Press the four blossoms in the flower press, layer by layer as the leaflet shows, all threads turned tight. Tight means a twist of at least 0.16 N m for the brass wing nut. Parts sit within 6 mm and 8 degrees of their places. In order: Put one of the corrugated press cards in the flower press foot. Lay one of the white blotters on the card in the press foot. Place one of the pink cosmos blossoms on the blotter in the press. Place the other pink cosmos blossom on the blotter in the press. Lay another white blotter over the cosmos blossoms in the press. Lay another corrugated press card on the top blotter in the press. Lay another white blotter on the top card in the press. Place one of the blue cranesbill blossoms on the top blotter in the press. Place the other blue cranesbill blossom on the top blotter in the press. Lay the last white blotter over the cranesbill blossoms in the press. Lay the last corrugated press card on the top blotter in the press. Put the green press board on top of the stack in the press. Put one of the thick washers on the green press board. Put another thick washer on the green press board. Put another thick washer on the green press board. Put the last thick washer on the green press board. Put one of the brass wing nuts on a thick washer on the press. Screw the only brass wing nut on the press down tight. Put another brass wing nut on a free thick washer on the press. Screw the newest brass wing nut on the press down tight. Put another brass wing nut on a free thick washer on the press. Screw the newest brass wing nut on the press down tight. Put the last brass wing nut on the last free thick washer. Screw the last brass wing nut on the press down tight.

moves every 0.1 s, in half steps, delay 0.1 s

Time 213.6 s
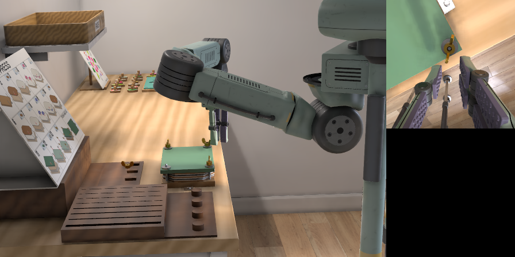C516 R510635686499600500547500588024e489573598

hold
R477502509500512500500
R460504516500522500500
R462510517500516500500
R478512511500506500476
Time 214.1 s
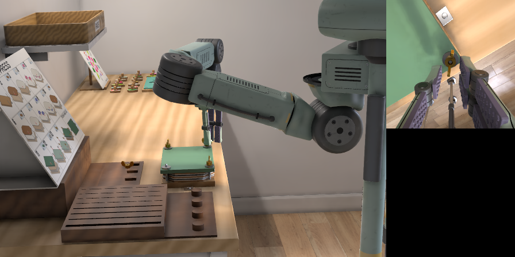C516 R504636689499600500556500583024e488576600

R488508507
R496504502
hold
hold
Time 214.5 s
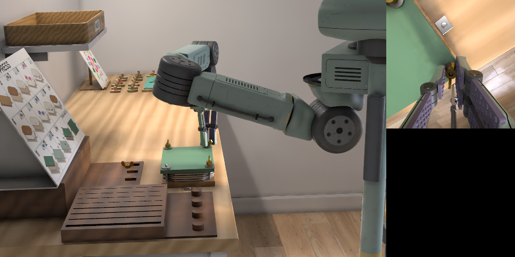C516 R503637690499600500556500583013e488576600

hold
R500500500500506500500
R500500500500540500500
R500500500500576500500
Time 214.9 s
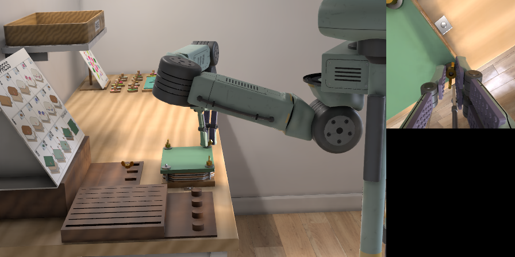C516 R503637690499600500561500580013e488576600

R500500500500592500500
R500500500500598500500
R500500500500600500500
R499500502500598500500
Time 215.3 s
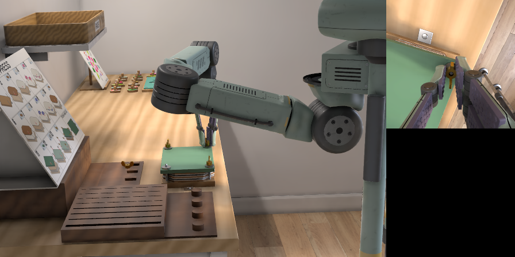C516 R503637690500600501597500524013e486581601

R499500502500598500500
R499500502500592500500
R499500502500560500500
R499500502500524500500
